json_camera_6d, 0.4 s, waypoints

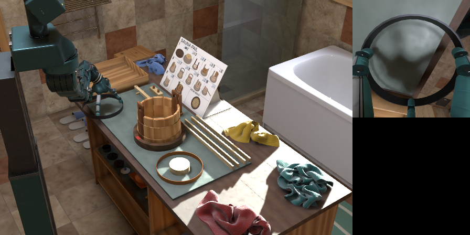R -380 -63 2391, 1 83 56, -92 23 -31, 148, tips 0 -94 148, 85 49 146, -82 47 147. Base. Camera 2184, -1 -83 -56
{"arm": {"position": [-0.380, -0.063, 2.391], "rotation": [0.386, 0.517, -0.764, -0.922, 0.227, -0.312], "gripper": 0.148, "thumb": [0.000, -0.094, 0.148], "index": [0.085, 0.049, 0.146], "middle": [-0.082, 0.047, 0.147]}, "base": [0.000, 0.000, 0.000]}

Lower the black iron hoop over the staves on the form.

{"arm": {"position": [-0.380, -0.064, 2.391], "rotation": [0.386, 0.517, -0.764, -0.923, 0.228, -0.311], "gripper": 0.148, "thumb": [0.000, -0.099, 0.145], "index": [0.092, 0.053, 0.141], "middle": [-0.088, 0.051, 0.142]}, "base": [-0.077, 0.000, 0.002]}
